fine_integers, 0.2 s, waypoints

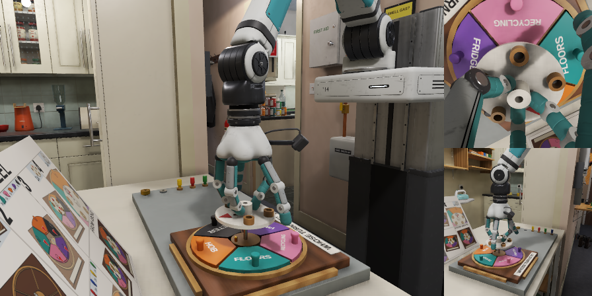R 575 193 123, 0 0 -100, 100 -2 0, 20, tips 0 -18 146, 89 -29 145, 11 15 146, -11 15 146, -100 -32 140. Base. Camera 827 670 319, -39 -90 -16, -92 40 -3
57547,19322,12320,22444,21978,41,2036,0,-1781,14621,8854,-2896,14477,1080,1518,14620,-1068,1462,14582,-9991,-3249,14002,0,0,0

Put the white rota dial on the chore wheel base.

57512,19368,12111,22203,22222,19,581,0,-493,13932,8860,-2909,14469,679,418,14020,-630,646,14148,-9992,-3245,14022,0,0,0
